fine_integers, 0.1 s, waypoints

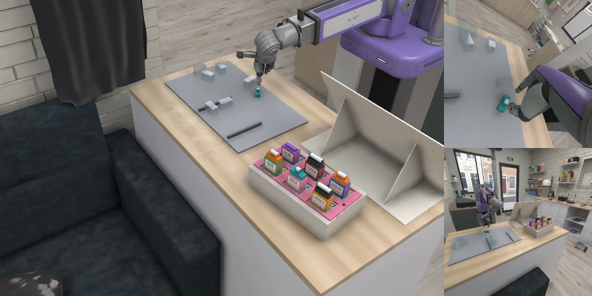R 506 -135 958, 0 0 -100, -63 -78 0, 11, tips 15 26 122, 15 68 123, 6 36 87, -9 31 79, -18 32 70. Base. Camera 1453 959 1869, -44 -61 -65, -82 58 1
50637,-13470,95797,-29618,10454,43,1087,1525,2639,12176,1519,6809,12269,626,3643,8708,-857,3127,7862,-1823,3192,7034,0,0,0

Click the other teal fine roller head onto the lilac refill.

50750,-13492,93773,-29660,10323,44,1094,1538,2615,12180,1443,6862,12302,624,3560,8678,-858,3125,7874,-1798,3213,7079,21,-20,4
